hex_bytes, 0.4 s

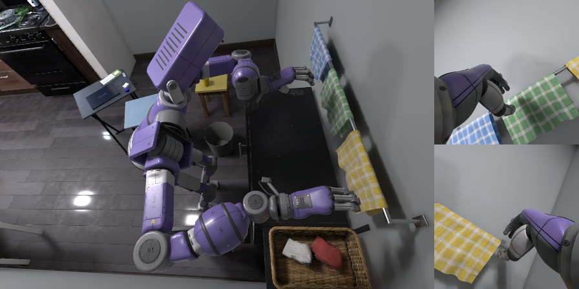R 245 576 153, 87 50 -2, 50 -87 -2, 38, tips 15 20 124, 21 74 126, 4 73 125, -12 74 121. L 241 575 571, 87 50 -3, -50 87 2, 37, tips 15 -21 124, 21 -73 125, 4 -73 125, -13 -74 122. Base. Camera 1750, -13 84 52, 99 15 0

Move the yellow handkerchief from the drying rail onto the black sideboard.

7EB89F8908027EB80D99A800800800800800800800800800800800800B6776B86F7FB81480D9C2800800800800800800800800800800800800800800800
